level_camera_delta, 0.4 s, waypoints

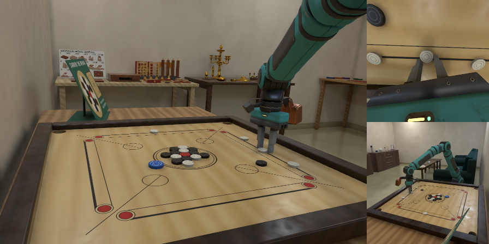R 278 275 856, 0 100 0, -60 0 80, 30. Base. Camera 289, 1 23 97, 100 -5 0

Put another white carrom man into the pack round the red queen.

R491491498500500500497 B500500500
